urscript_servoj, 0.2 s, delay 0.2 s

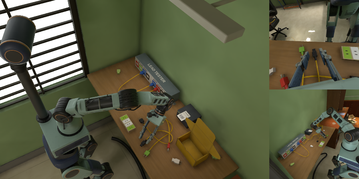R joints 40 63 35 83 -49 90 -6, 395 -235 50, -64 -20 -74, -30 95 1, 44. Torso joints 360. Base. Camera -63 -806 1378, 35 54 -76, 85 -53 1
servoj([0.7060, 1.1003, 0.6118, 1.4453, -0.8502, 1.5686, -0.1111])
rq_move(174)
set_torso([0.360])
set_base([0.000, 0.000, 0.0000])

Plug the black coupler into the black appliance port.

servoj([0.7070, 1.1039, 0.6097, 1.4462, -0.8518, 1.5625, -0.1105])
